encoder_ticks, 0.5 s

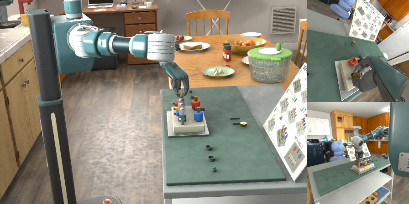R joints 95 54 -108 131 59 -106 141, 428 -221 917, 1 1 -100, 42 -91 0, 15, tips 15 30 124, 24 59 125, 7 62 125, -10 43 56, -22 42 51. Torso joints 673. Base. Camera -216 -1800 1548, 29 88 -36, 94 -33 -5
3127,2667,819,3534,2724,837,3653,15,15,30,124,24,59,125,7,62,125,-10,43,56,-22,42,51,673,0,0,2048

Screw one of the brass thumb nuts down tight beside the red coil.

3197,2564,734,3395,2981,827,3987,0,16,50,117,22,51,122,5,49,120,-10,43,56,-22,42,51,680,0,0,2048
